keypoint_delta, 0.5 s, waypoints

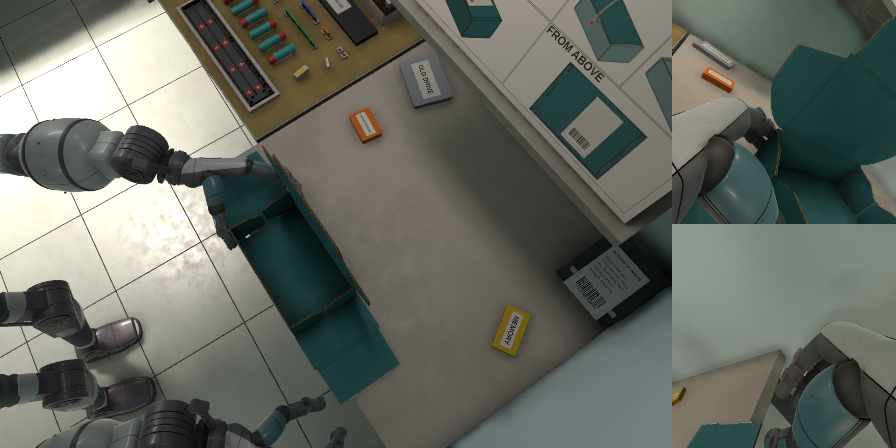R -77 926 -23, 73 47 49, 55 1 -83, 36, tips 22 29 153, 30 86 154, 6 86 155. L -195 891 326, 54 36 -77, -82 1 -57, 119, tips 22 9 152, 30 -139 146, 7 -139 150. Base. Camera 934, -6 94 33, 100 6 0

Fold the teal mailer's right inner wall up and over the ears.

R502524503503500495498500503t500500500i500499500m500501500 L500502501506500503495501496t497467503i499511504m500519503 B500500500
